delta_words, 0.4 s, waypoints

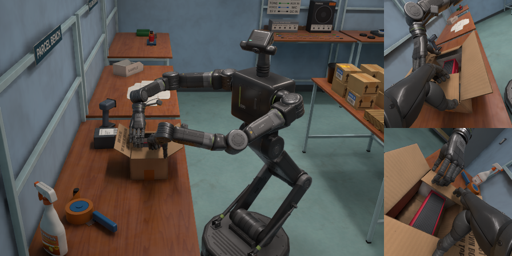R -221 875 1701, 1 100 -1, 4 -1 -100, 96, tips 17 -37 106, 21 130 107, 4 130 108, -13 131 104, -30 124 85. L -118 872 1594, 6 97 24, 49 18 -85, 60, tips 15 -9 125, 21 -85 125, 4 -84 125, -12 -85 122, -27 -84 111. Base. Camera 1012, 1 42 91, 100 -3 0

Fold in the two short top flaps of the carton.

R down 34 near 7 tipaway 0t497502501i500500500m500500500r500499501l500501498 L down 1 tipaway 0 open 1t499500500i500500500m500499500r500500500l499497498 B500500500
